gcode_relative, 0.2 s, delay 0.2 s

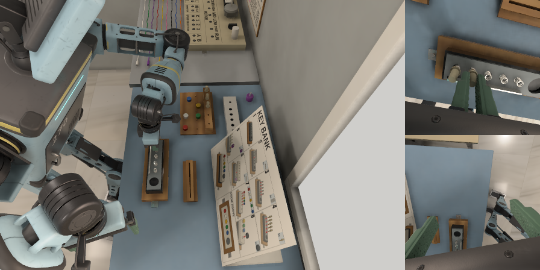R 394 -331 305, 0 -1 -100, -87 -50 0, 110. L 366 40 89, 0 0 -100, 23 -97 0, 11. Base. Camera 609 -436 920, -9 55 -83, 98 19 2

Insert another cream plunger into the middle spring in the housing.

T2 G91 G1 X0.1 Y0.0 Z0.9 A0.0 B0.0 C0.0 S25.5
